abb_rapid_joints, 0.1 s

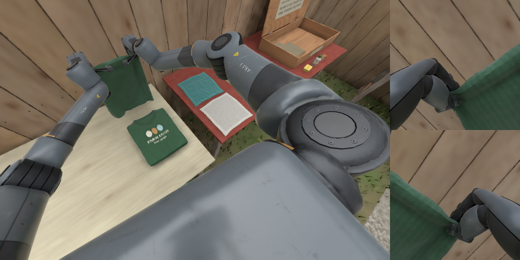R joints 77 32 -100 48 -1 -19 115, 858 -89 1219, 53 8 -84, 83 12 54, 3, tips 17 31 123, 24 51 125, 6 51 126, -13 48 121. L joints 54 22 -50 56 -13 -45 77, 833 113 1222, 54 8 -84, -83 -11 -55, 2, tips 13 -31 123, 24 -49 124, 6 -51 127, -13 -49 122. Torso joints 914. Base. Camera 108 -32 1651, 42 -24 -87, -50 -87 0
T_ROB_R: MoveAbsJ [77.3,31.8,-100.0,47.7,-0.9,-19.2,114.8], vmax, fine, tool0;
T_ROB_R: g_MoveTo 3.2;
T_ROB_R: Set_thumb [17.2,30.9,123.5];
T_ROB_R: Set_index [23.8,50.7,124.9];
T_ROB_R: Set_middle [5.6,50.5,125.8];
T_ROB_R: Set_ring [-12.7,48.2,121.3];
T_ROB_L: MoveAbsJ [54.4,21.9,-49.9,56.5,-12.6,-45.4,77.4], vmax, fine, tool0;
T_ROB_L: g_MoveTo 2.5;
T_ROB_L: Set_thumb [12.8,-31.0,123.4];
T_ROB_L: Set_index [23.6,-48.6,124.3];
T_ROB_L: Set_middle [5.6,-51.4,126.9];
T_ROB_L: Set_ring [-12.7,-48.9,121.6];
Set_torso [914.3];
Set_base [0.0,0.0,0.0];

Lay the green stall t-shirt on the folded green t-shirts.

T_ROB_R: MoveAbsJ [76.5,31.5,-99.2,47.1,-2.3,-19.0,115.2], vmax, fine, tool0;
T_ROB_R: g_MoveTo 0.5;
T_ROB_R: Set_thumb [20.9,65.5,108.4];
T_ROB_R: Set_index [21.7,29.8,114.5];
T_ROB_R: Set_middle [5.6,37.6,118.3];
T_ROB_R: Set_ring [-13.1,47.0,120.6];
T_ROB_L: MoveAbsJ [54.1,21.7,-50.0,56.0,-13.3,-44.9,78.1], vmax, fine, tool0;
T_ROB_L: g_MoveTo 0.2;
T_ROB_L: Set_thumb [20.5,-66.6,108.5];
T_ROB_L: Set_index [21.7,-28.9,114.7];
T_ROB_L: Set_middle [5.6,-36.9,118.7];
T_ROB_L: Set_ring [-13.1,-47.0,120.6];
Set_base [0.1,0.0,0.0];
